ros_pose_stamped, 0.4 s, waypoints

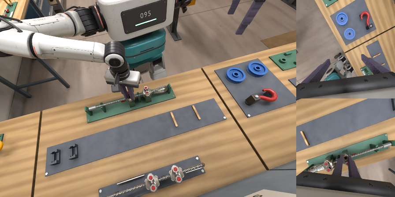R 344 -189 95, 0 0 -100, -58 -81 0, 19. L 327 327 299, 0 0 -100, 88 -47 0, 128. Base. Camera 683 -216 646, -46 16 -87, 42 91 -5
right_pose: {position: {x: 0.3444, y: -0.1893, z: 0.0953}, orientation: {x: -0.952, y: 0.306, z: 0.000, w: 0.000}}
right_gripper: {position: 0.0185}
left_pose: {position: {x: 0.3265, y: 0.3270, z: 0.2994}, orientation: {x: 0.858, y: 0.514, z: -0.002, w: 0.001}}
left_gripper: {position: 0.1280}
base: {forward: 0.0000, left: 0.0000, turn_left: 0.000}

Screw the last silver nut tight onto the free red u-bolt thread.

right_pose: {position: {x: 0.3448, y: -0.1897, z: 0.0964}, orientation: {x: -0.946, y: 0.326, z: 0.000, w: 0.001}}
right_gripper: {position: 0.0285}
left_pose: {position: {x: 0.3265, y: 0.3266, z: 0.2997}, orientation: {x: 0.861, y: 0.508, z: -0.001, w: -0.001}}
base: {forward: -0.0002, left: 0.0001, turn_left: 0.000}
